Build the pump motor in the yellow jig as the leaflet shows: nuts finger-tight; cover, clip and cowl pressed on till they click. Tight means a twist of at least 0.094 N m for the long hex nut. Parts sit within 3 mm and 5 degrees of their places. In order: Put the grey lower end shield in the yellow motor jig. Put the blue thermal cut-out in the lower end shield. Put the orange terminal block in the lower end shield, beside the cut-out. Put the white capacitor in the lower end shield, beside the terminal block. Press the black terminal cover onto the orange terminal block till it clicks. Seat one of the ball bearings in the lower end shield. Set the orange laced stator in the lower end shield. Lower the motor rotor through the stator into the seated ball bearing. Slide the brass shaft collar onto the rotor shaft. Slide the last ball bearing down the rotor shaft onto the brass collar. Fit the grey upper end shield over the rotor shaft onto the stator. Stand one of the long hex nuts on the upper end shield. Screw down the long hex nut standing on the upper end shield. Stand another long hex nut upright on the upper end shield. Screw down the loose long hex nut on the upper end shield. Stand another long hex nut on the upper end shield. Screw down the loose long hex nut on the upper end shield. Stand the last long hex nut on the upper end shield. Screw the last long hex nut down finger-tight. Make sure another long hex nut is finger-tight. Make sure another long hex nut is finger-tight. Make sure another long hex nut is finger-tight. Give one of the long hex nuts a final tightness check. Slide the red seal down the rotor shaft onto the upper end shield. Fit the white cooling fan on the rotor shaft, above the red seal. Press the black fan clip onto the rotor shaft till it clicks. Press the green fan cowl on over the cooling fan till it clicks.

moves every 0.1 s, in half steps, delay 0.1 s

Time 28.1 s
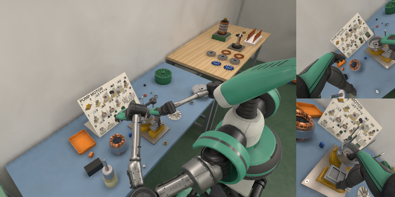C541 R503737460496600503425495566079t516498625i522595627m506589626r490543556l478542551e602689481 L472680407500600500564500423096t515512623i521394624m504394625r487393622l472396602e492660307

hold
R502494500
hold
hold
R502492500
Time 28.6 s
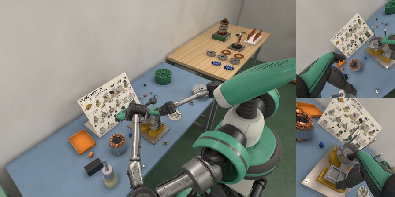C541 R503737460496600503425495566080t516498625i522597627m506589626r490543556l478542551e602689481 L472680407500600500564500423096t515512623i521394624m504394625r487393622l472396602e492660307

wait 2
R502496500501500504500
R504500497500500510500
R506504497498500511500
R504504497499500508500
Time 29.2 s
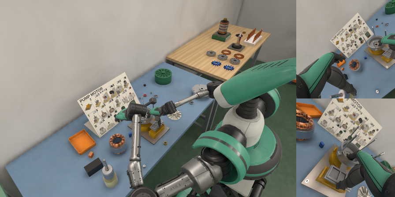C541 R503737460494600502425494566080t516498625i522597627m506589626r490543556l478542551e603689481 L472680407500600500564500423096t515512623i521394624m504394625r487393622l472396602e492660307

R502504500
R500506498
R502506498
R502504498
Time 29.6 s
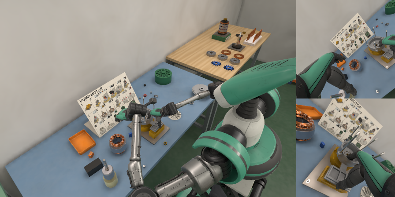C541 R504740460492600501425493566080t516498625i522597627m506589626r490543556l478542551e604690481 L472680407500600500564500423096t515512623i521394624m504394625r487393622l472396602e492660307

R502504500
R500506500
R500506500t501548495i500485502
R502504500
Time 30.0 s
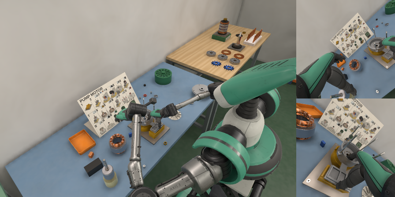C541 R504742460492600501425493566080t515498625i522597627m506589626r490543556l478542551e604691481 L472680407500600500564500423096t515512623i521394624m504394625r487393622l472396602e492660307

R502504500
R502506500
R502508502
R502508502
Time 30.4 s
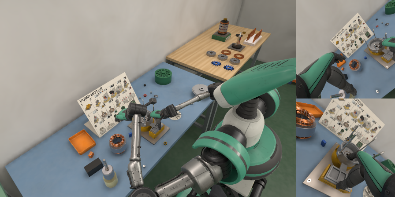C541 R504744459492600501425493566079t515498625i523595627m506589626r490543556l478542551e604692481 L472680406500600500564500423096t515512623i521394624m504394625r487393622l472396602e492660307

R502494500
hold
hold
hold
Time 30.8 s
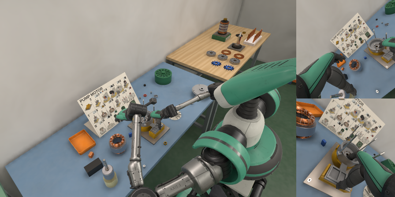C541 R504744459492600501425494566079t515498625i523595627m507589626r490543556l478542551e604692481 L472680406500600500564500423096t515512623i521394624m504394625r487393622l472396602e492660307

hold
hold
R500498502500500500500t500524501i500494501m500487499
Rt501500500i500499500m500499500
R502496502502500502500t500499500i500501500m500501500
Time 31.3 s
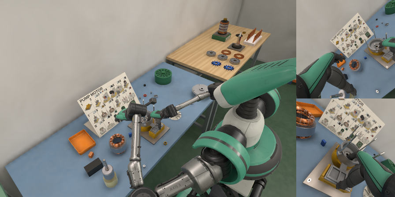C541 R504744459492600500425494566079t515498625i523595627m507589626r490543556l478542551e604692481 L472680406500600500564500423096t515512623i521394624m504394625r487393622l472396602e492660307

R502494500t500499500i500502500m500502500
Rt499499501i500502500m500502500
R502496498t500499500i500501500m500503500
R502492498t500499500
